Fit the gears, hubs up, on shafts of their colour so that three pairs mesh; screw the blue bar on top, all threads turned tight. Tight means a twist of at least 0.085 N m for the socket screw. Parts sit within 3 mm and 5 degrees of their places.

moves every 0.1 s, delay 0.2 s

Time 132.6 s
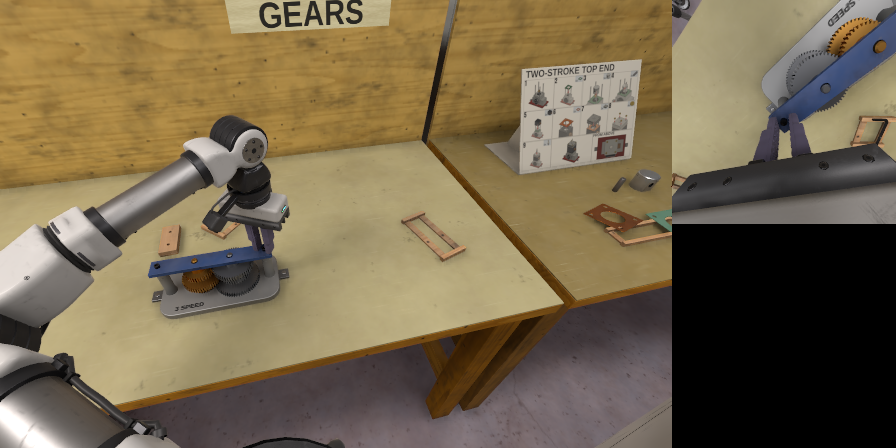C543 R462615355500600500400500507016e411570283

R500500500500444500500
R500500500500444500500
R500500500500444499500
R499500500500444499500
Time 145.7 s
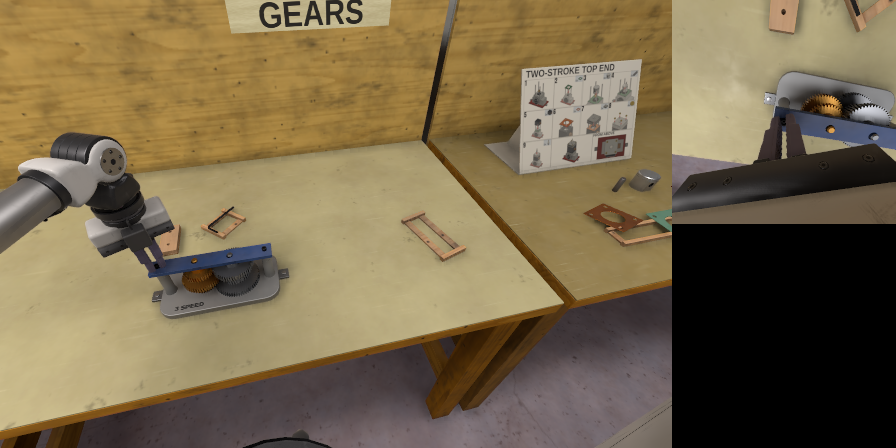C543 R414615344500600500589500545008e404561254

R500500500500506500500
hold
hold
R500500500500524501500
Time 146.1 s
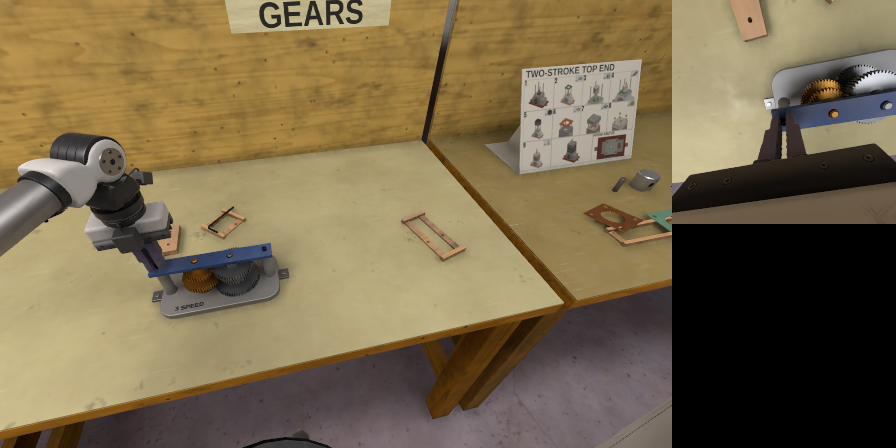C543 R414615344500600500596500528008e404562254

R500500500500547501500
R500500500500559500500
R500500500499560500500e498513501
R500500500499560500500
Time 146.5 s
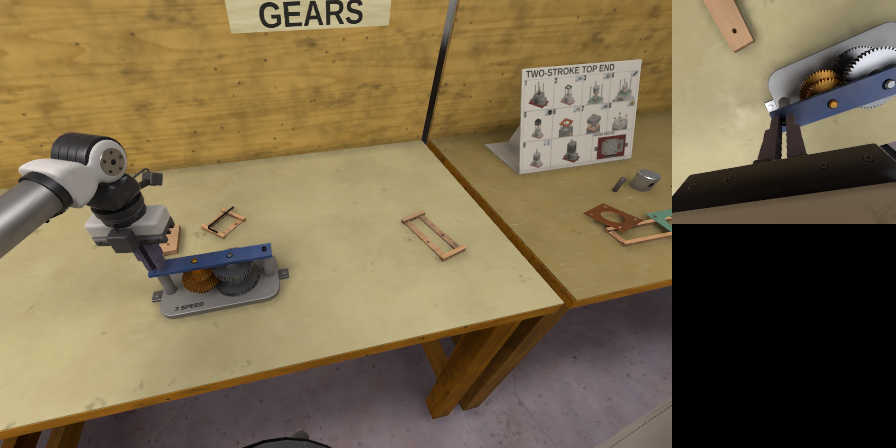C543 R414615343500600500599500487009e404564254

R500500500500560500500
R500500500500560500500
R500500500500560501500
R501500500500560501500
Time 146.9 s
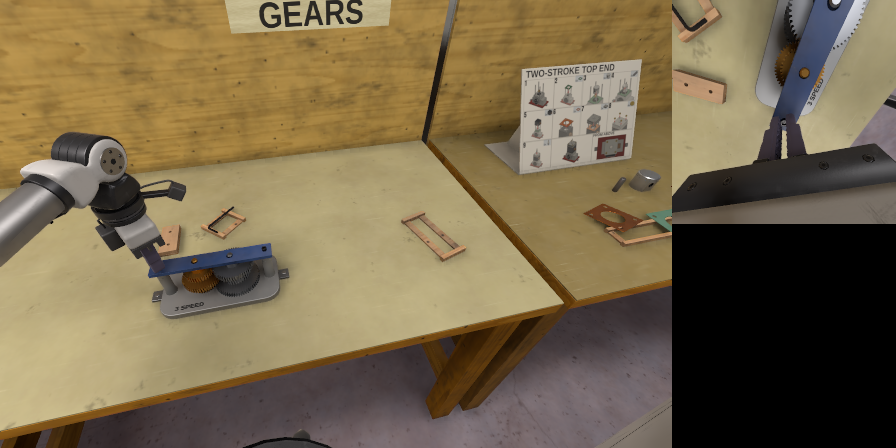C543 R414615343500600500557500418008e403568255

R501500500500561500500
R500500500500561500500
R500500500500558500512
R500500500500547500500
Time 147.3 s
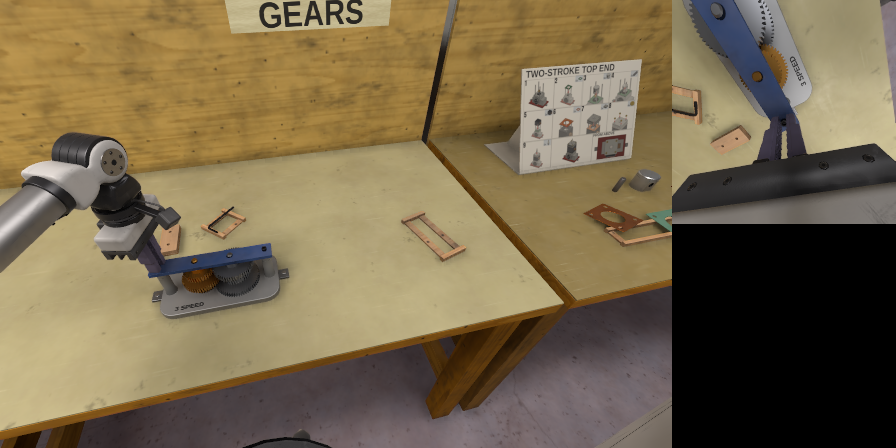C543 R414615343500600500476500403009e403570255

R500500500500534501500
R500500501500519501500
hold
hold
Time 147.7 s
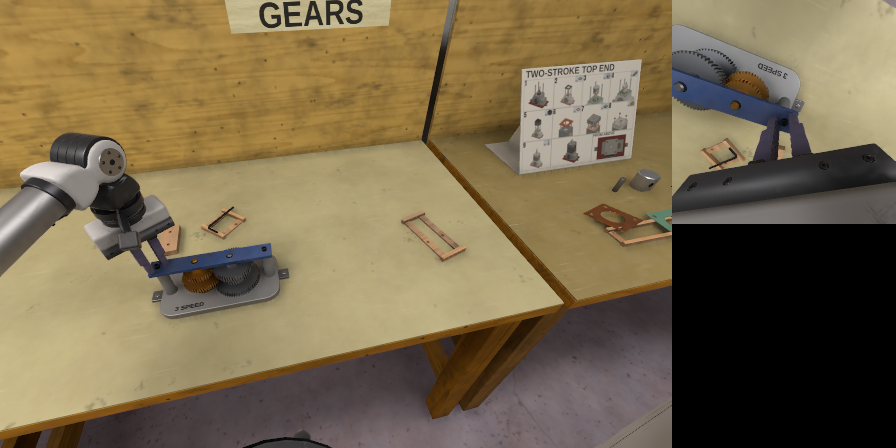C543 R414615343500600500426500433021e403571255

hold
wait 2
R500491499
R500481499501500500539e501487498
R501475498505500504500e501482490
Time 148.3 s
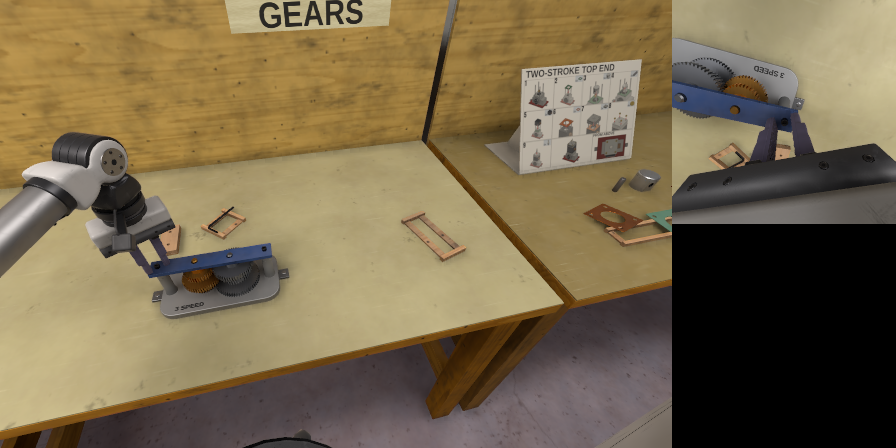C543 R414614344500600500424500435021e403570255

R503475496510500508500
R505475493513500510500
R507476491514500511500
R509478490515500511500
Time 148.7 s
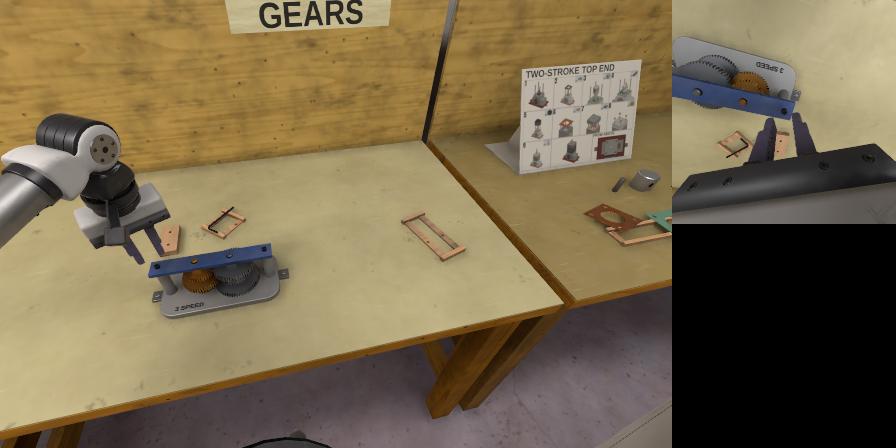C543 R415604342490599512424501435038e403564248

R509481489514500511500
R508485489512500509500
R507488491509500507500
R506491494507500505500
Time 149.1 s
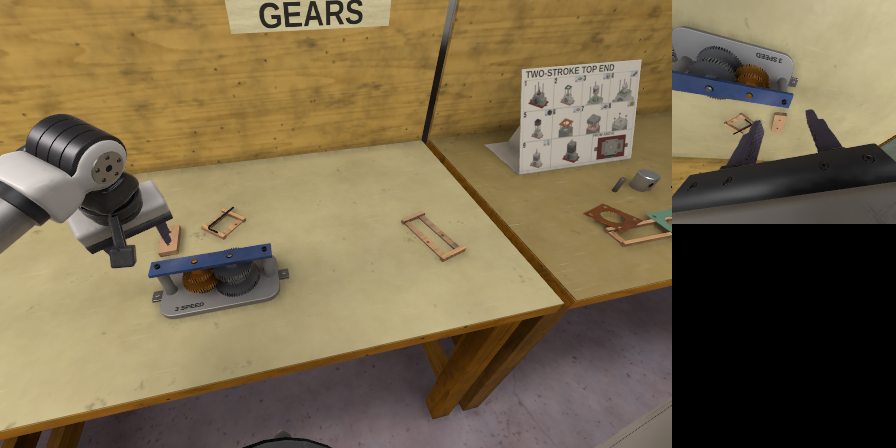C543 R419596338475592531424501435060e404562237

R504494496505500504500
R502497498
R500499499
hold
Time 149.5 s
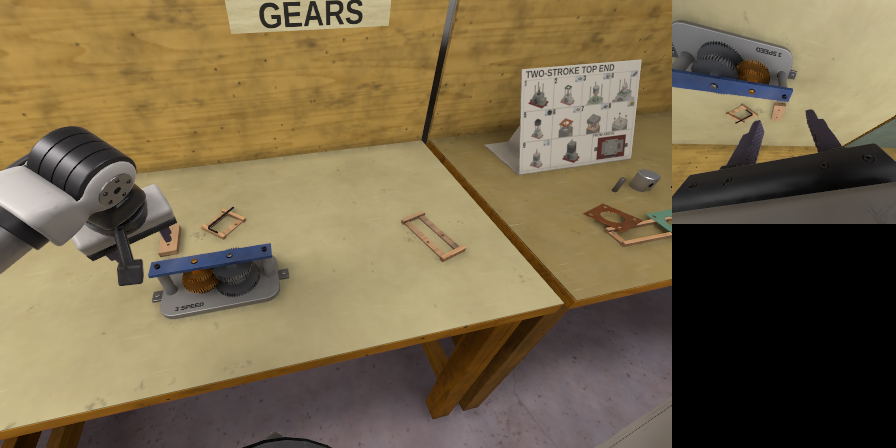C543 R421593336470588538424502435060e405561232

hold
hold
hold
hold
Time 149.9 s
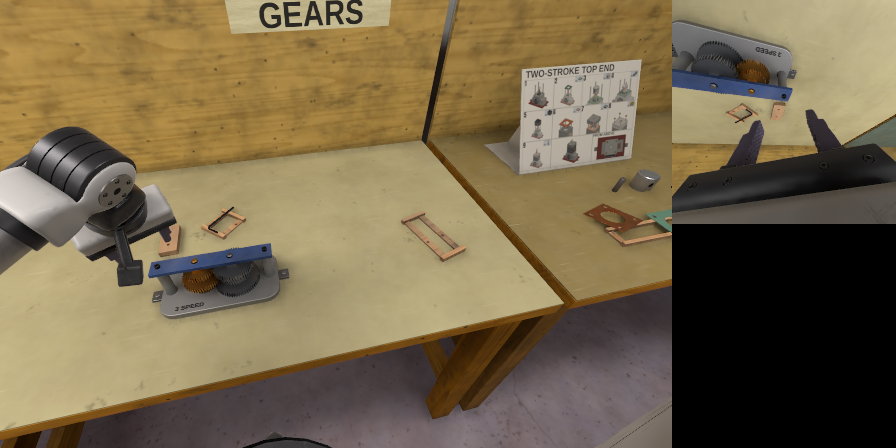C543 R420593336470588537424502435060e405561232

hold
hold
hold
hold
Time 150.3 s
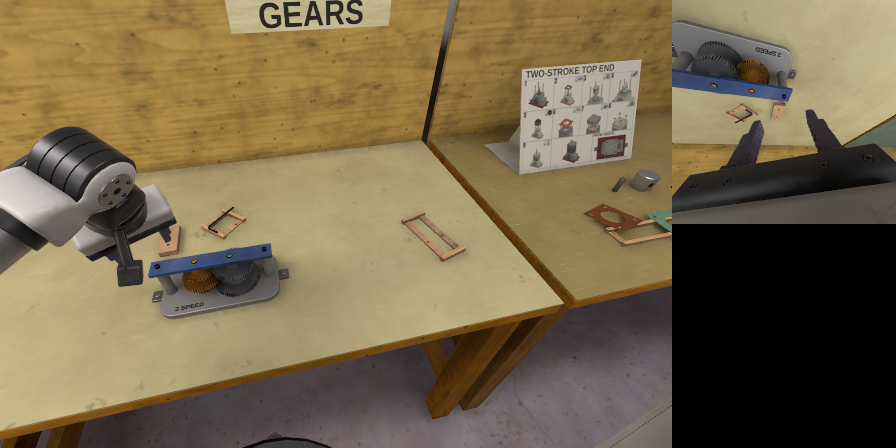C543 R420593336470588537424502435060e405561232

done
